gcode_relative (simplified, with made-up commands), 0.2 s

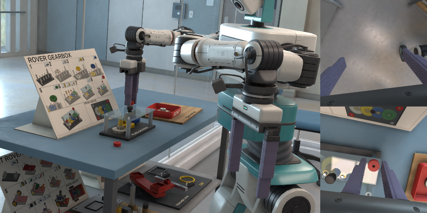R 374 -377 942, 0 0 -100, -63 -77 -1, 34. L 314 517 994, 0 0 -100, 0 -100 0, 128. Base. Camera 756 1340 1351, -27 -93 -23, -96 26 8

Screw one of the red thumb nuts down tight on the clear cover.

T1 G91 G1 X0.0 Y0.1 Z0.0 A-0.4 B-0.1 C23.8 S34.3
